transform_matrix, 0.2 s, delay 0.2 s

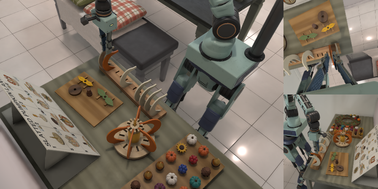R 390 -332 170, 0 1 -100, -4 -100 -1, 16. Base. Camera 888 368 939, -45 -42 -79, -73 68 6
matrix: 0.999 -0.036 0.002 0.390 -0.036 -0.999 0.010 -0.332 0.002 -0.010 -1.000 0.170; gripper: 0.016
base: 0.000 0.000 0.000

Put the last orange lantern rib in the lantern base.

matrix: 0.999 -0.037 0.000 0.390 -0.037 -0.999 0.003 -0.332 0.000 -0.003 -1.000 0.168
